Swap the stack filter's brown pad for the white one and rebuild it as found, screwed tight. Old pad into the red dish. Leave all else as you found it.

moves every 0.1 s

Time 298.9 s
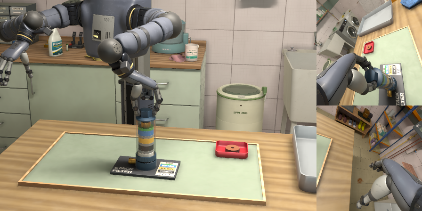C520 R373620645500600500442500419096t515488623i521606624m504606625r487607622l472604602e342591729 L491627581500600500405500468034t515479624i524430625m506430626r490460566l478461559e509570639

L500500500500510500500t500499500i499500500m500501500
L500500500500521500500t500491498i499503499m500504498r500500499l501500499
L500500500500535500500t501483496i499507498m499507497r500500497l501500497e528491509
L500500500500548500500t501479494i499510497m499510496
L500500501500554500500t501480495i499510498r500500497
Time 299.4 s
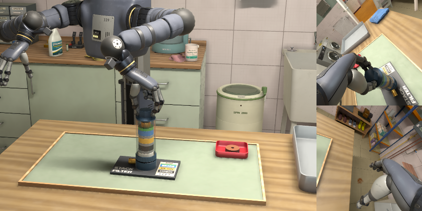C520 R373620645500600500442500419096t515488623i521606624m504606625r487607622l472604602e342591729 L491628581500600500404500527031t516476624i523430625m506431625r490460563l479460557e521568643

L501500501500555500500t501480495i499511498m500510497r500500497l500500498
L501500501500556500500l501500498e547505524
L500500501501556501500t500480495r500500497l501499498
L500500501501556501500l500499498
L501500501500556500500r500499497l500500498
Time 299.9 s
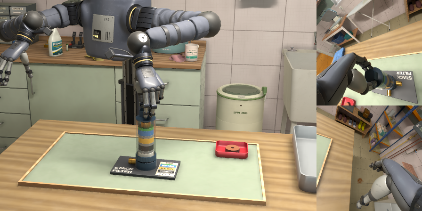C520 R373620645500600500442500418096t515488623i521606624m504606625r487607622l472604602e342591729 L491628581500600501474500597031t516476624i524430625m506431625r490460559l479460554e545572656

L501500501500552500500l500500498
L501500501500547501500
L501500501500543501500r500499498l500499499
L502500501500541501500
L502500500501540500500
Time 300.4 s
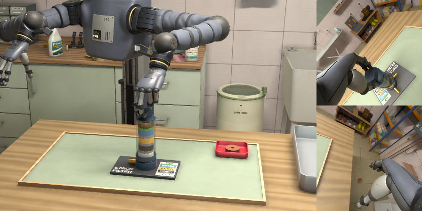C520 R373620645500600500442500419096t515488623i521606624m504606625r487607622l472604602e342591729 L491628581501600499555500584031t516476624i524430625m506431625r490458556l478459552e554577664

L502501500501540500500t499481495r499499499l500499499
L502501500501540500500
L502500500501541500500e482492484
L502500500501545500500
L502500499501549500500
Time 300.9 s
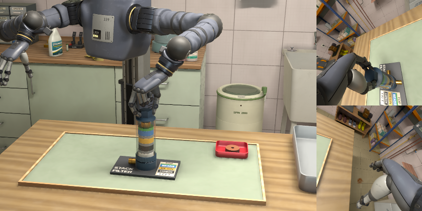C520 R373620645500600500442500419096t515488623i521606624m504606625r487607622l472604602e342591730 L491628581501600499598499520031t515476624i524430625m506430625r490458556l478458551e547574657

L502500499502551501500
L501500499502551500500
L501500499501547500500
L501500500501539500500
L501500500501529500500
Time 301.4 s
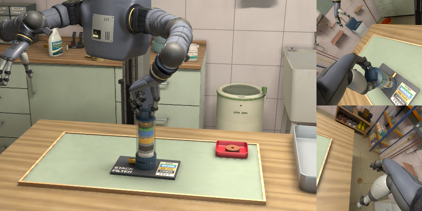C520 R373620645500600500442500419096t515488623i521606624m504606625r487607622l472604602e342591729 L491628581500600500581500441031t515476624i524430625m506430625r490458556l478458551e518576641

L501500500501515500500
L501500500500505499500
hold
L501500500
hold
hold
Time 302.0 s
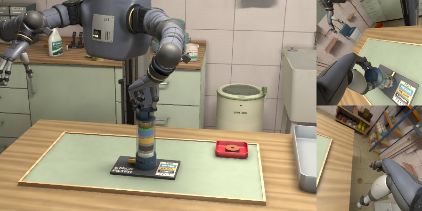C520 R373620645500600500442500419096t515488623i521606624m504606625r487607622l472604602e342591729 L491628581500600499575500434031t514476624i524430625m506430625r490458556l478458551e510577639

L500500500501499500500t500488497i499508498m500508497
L500500500501498500500t500497500i500502500m500502500
Lt500501500i500499500m500499500
Lt500502500i500497500m500497500
L500500499500500500500t500503500i500496500m500497500
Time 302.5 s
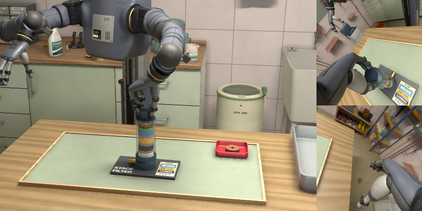C520 R373620645500600500442500419096t515488623i521606624m504606625r487607622l472604602e342591729 L491628581500600500576500435035t514478624i524428626m506428626r490458556l478458551e510577639

L500500500500499500500t500505500i500495500m500495500r500500501l500500501
L500500500500489500500t501506500i500495500m500494500r500500503l501502503
L500500500500476500500m500496500r500501503l501503504
L501499501500463500500r500502507l500501503e559493521
L501499501500454500500r500500504l500500502
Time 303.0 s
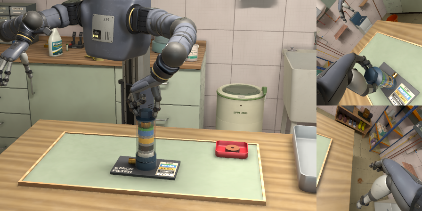C520 R373620645500600500442500418096t515488623i521606624m504606625r487607622l472604602e342591729 L491628581501600500593499462047t515484624i524422626m506422626r490459560l478460555e526575644

L501499502500449501500r500500503l500500502
L499498501499447501500r500500502
L499499501499449501500r500500502l500500502
L499499500499454501500r500500502l501500502
L499500500499457501500r500500502
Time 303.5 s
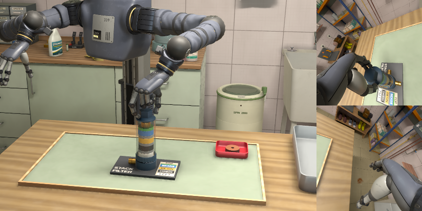C520 R373620645500600500442500419096t515488623i521606624m504606625r487607622l472604602e342591729 L491628581501600500587499550048t515484624i524422626m506422626r490459564l478460558e550577660

L499500500500459500500l501500501
L499500500500460500500r500501501l500500501
L499499500499459500500
L500499500499458500500e496496497
L500499499500457500500l501501501
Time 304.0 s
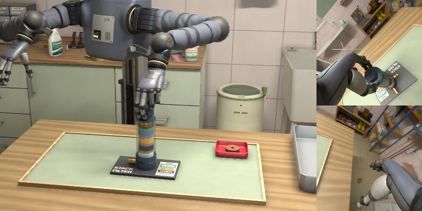C520 R373620645500600500442500419096t515488623i521606624m504606625r487607622l472604602e342591729 L491628582501600500529500596048t515484624i524422626m506422626r490460566l478460559e553577663

L500499499500453500500
L500501500500448500500e474488478
L499500499500445500500
L500499499500443499500
L500501500500443499500e453487471
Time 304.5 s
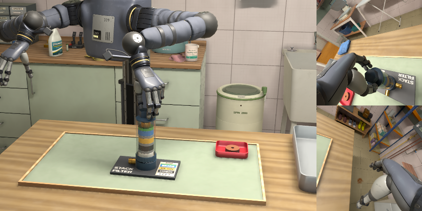C520 R373620645500600500442500419096t515488623i521606624m504606625r487607622l472604602e342591729 L491628581499600500439500579048t515484624i524422626m506422626r490460566l479461560e539571652

L500500500500443499500
L500499500501443500500
L500500501501444500500
L500501501501451500500e459503486
L499501501500462500500t500499500i500501500m500502500
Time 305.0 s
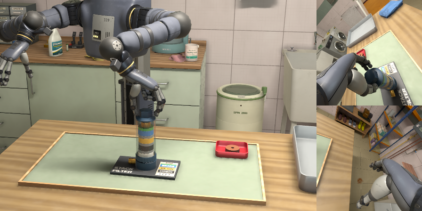C520 R373620645500600500442500419096t515488623i521606624m504606625r487607622l472604602e342591729 L491628581500600500400500490048t515484624i524422626m506422626r490460566l479461560e515570641

L499499501500476500500t500495500i500506500m500506500
hold
L501499500500498500500t500496500i500506500m500506500
Lt500496500i500506500m500506500
Li500506500m500506500
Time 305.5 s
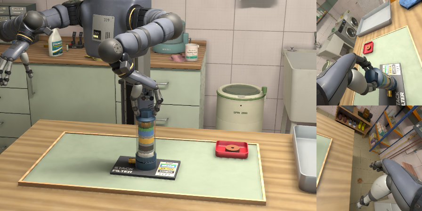C520 R373620645500600500442500418096t515488623i521606624m504606625r487607622l472604602e342591729 L491628581500600500405500469035t515479624i524429626m506430626r490460566l479461560e510571640

Lt500499500i500506500m500506500
L499500500500508500500t501491499i499505499m500505498l500500499
L499501500500519500500t502474493i498512496m499512495r500500497l500500498
L499501500500533500500t504460485i497519493m499518491l501500497
L500500500500545500500t504460483i498521492m499519491r500500497e536493512
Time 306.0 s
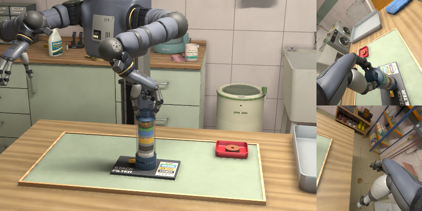C520 R373620645500600500442500418096t515488623i521606624m504606625r487607622l472604602e342591729 L491628581500600500400500495030t516477624i523431625m506432625r490460564l479461558e516570641

L500500500500552500500t503459483i498523492m499521491r500500497l501499497
L500500501500554500500r500500497
L500500501500554500500r500500497l500500498
L500500501500554500500r500500497l500500498e543507525
L500500501500554500500
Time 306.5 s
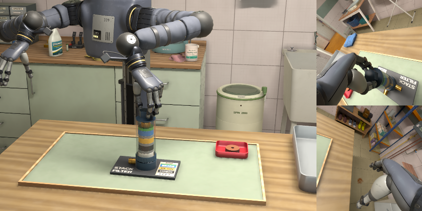C520 R373620645500600500442500419096t515488623i521606624m504606625r487607622l472604602e342591729 L491628581500600500441500581030t516476624i524432625m505433625r490460560l479461554e539571652

L500500501500555500500r500499497l500499498
L501500501500552500500
L501500502500548501500
L501500501501545501500r500499499l500499499
L501500501501543500500
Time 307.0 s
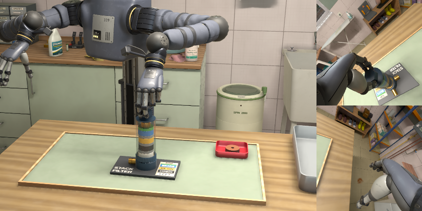C520 R373620645500600500442500419096t515488623i521606624m504606625r487607622l472604602e342591729 L491628581500600500530500595030t515476624i525431625m505432626r490459557l478459552e553577663

L502500501500541500500
L502500501500540501500r499499499l500499499
L502501501501540501500
L502500500501540500500e484492486
L502500500501536500500r500498500
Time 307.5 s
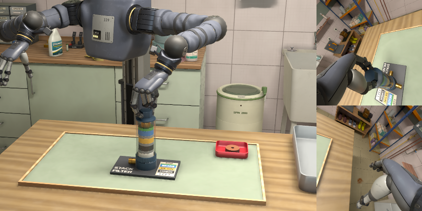C520 R373620645500600500442500419096t515488623i521606624m504606625r487607622l472604602e342591729 L490628581501600500587500549029t515476624i525431625m505432626r490458556l478458551e550576660

L502500500501530501500
L502500500501518501500
L502500500500507500500
hold
L502500500501500500500
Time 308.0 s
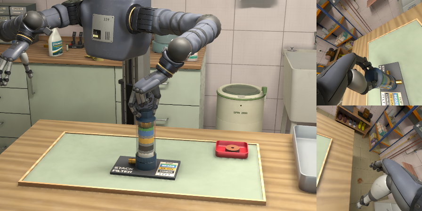C520 R373620645500600500442500419096t515488623i521606624m504606625r487607622l472604602e342591730 L490628581500600499598500521029t515476624i525431625m505432626r490457556l478458551e545575656

hold
hold
L502503500
L502505500501502500500
L502505500501516500500
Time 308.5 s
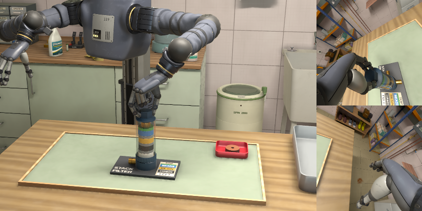C520 R373620645500600500442500419096t515488623i521606624m504606625r487607622l472604602e342591729 L490628581500600499599500516029t515476624i525431625m505432626r490457556l478458551e545575655

L502505499501531499500
L502505499501539499500e458498473
L502505499502538500500
L502505499502525500500
hold
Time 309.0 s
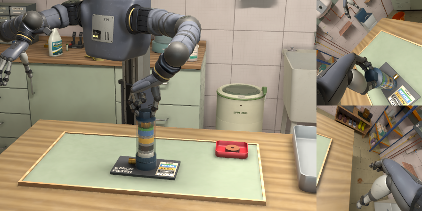C520 R373620645500600500442500418096t515488623i521606624m504606625r487607622l472604602e342591729 L491628581499600500592500461029t515476624i525432625m505432626r490457556l478458551e527575645

hold
hold
L502505499501510499500
L502505499501520499500
L501505499501520499500
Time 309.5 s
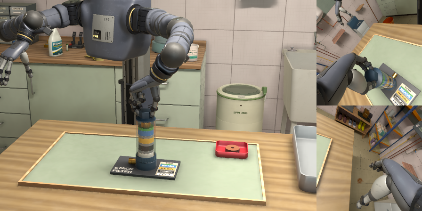C520 R373620645500600500442500419096t515488623i521606624m504606625r487607622l472604602e342591729 L491628581500600499583500445029t515476624i525431625m505432626r490457556l478458551e519576642

L501505499501515499500
L502505498500513499500
L502505498500512499500t503460483i496524492e451513492
L501505500501508500500e457513494
Le477509498
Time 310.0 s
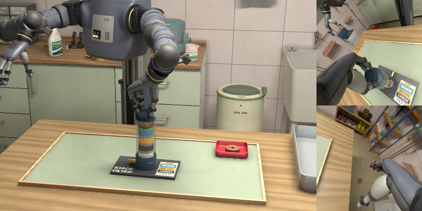C520 R373620645500600500442500419096t515488623i521606624m504606625r487607622l472604602e342591729 L491628582499600499571500429029t515476624i523431626m505432626r490457556l478458551e500580638

hold
hold
L501501499500500500500
hold
hold
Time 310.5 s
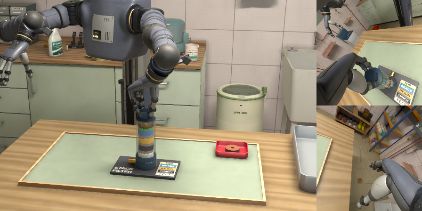C520 R373620645500600500442500419096t515488623i521606624m504606625r487607622l472604602e342591729 L491628581499600499570500429030t515476624i523431626m505432626r490457556l478458551e498580638

hold
L501501499500500500500
hold
hold
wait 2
L501503499501498500500t501477493i498514496m501513495e504500500
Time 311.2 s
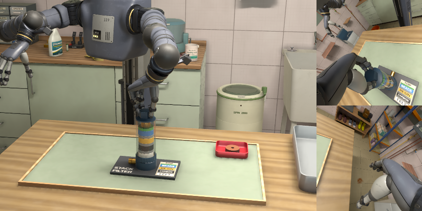C520 R373620645500600500442500419096t515488623i521606624m504606625r487607622l472604602e342591729 L491628582499600499570500428030t515476624i523431626m505432626r490457556l478458551e499580638

L501505499501497499500t500498500i500501500m500501500e508500501
L501505499t500501500i500499500m500499500e507500501
Lt500502500i500497500m499498500
Lt500503500i500496500m499497500
Lt501507500i500494500m500494500r500501502l500501501
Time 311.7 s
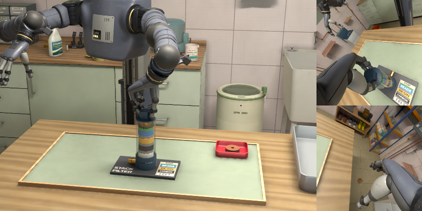C520 R373620645500600500442500418096t515488623i521606624m504606625r487607622l472604602e342591729 L491629581500600500571500429037t514480624i523427626m505429625r490457556l478458551e501579638

L500500500t501507500i500492500m501490500r500502503l500502504
L500498500i500496500m501490500r500502506l501503504
L500497499500493500500t500501500m501495500l501501505
L499498500500485500500m501501500r500500504
L501498502500482500500r500500502l500500503
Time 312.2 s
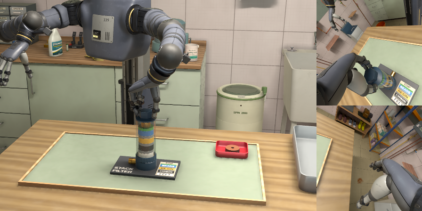C520 R373620645500600500442500418096t515488623i521606624m504606625r487607622l472604602e342591729 L491628581501600500580499440049t515485624i523422626m506420625r490459563l478460557e511577640

L501499501500480500500m500502500r500500502
L500499500500469501500r500500502l500500502
L499500500500458501500e559495528
L500499501500451501500r500501501l501500501
L501499502500448501500r500501501
